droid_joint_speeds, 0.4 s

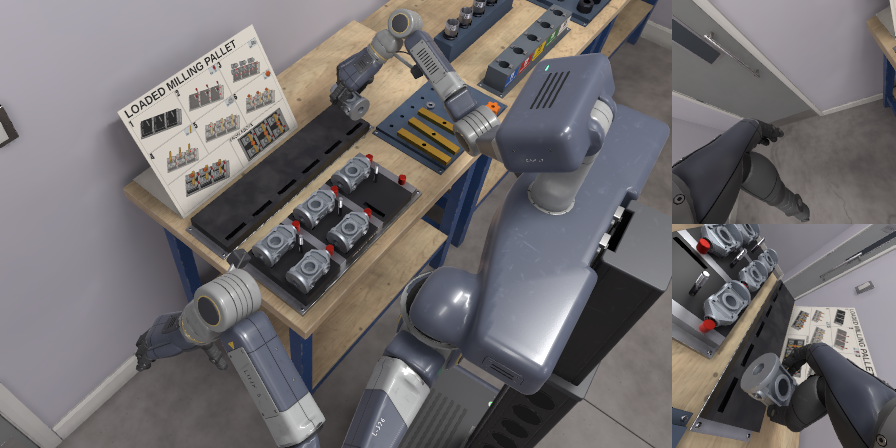R joints 41 59 -25 59 61 -94 -90, 608 -359 133, 33 -10 -94, 26 96 -1, 49, tips 15 16 124, 23 79 125, 6 79 125, -10 43 56, -22 41 51. L joints 87 87 -60 107 72 -98 31, 403 438 272, -13 7 -99, -93 -35 10, 96, tips 15 12 123, 21 -106 124, 4 -106 125, -13 -107 122, -28 -104 102. Torso joints 615. Base. Camera -4 662 1215, 31 -50 -81, -83 -56 3

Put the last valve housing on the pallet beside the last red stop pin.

[0.08, -0.32, 0.00, 1.07, -0.34, -0.12, 1.12, 0.65, 0.000, 0.000, 0.000, 0.000, 0.000, 0.000, 0.000, 0.000, 0.000, 0.000, 0.000, 0.000, 0.000, 0.000, 0.000, 0.00, 0.00, 0.00, 0.00, 0.00, 0.00, 0.00, 0.00, 0.000, 0.000, 0.000, 0.000, 0.000, 0.000, 0.000, 0.000, 0.000, 0.000, 0.000, 0.000, 0.000, 0.000, 0.000, 0.000, 0.000, 0.000, 0.000]
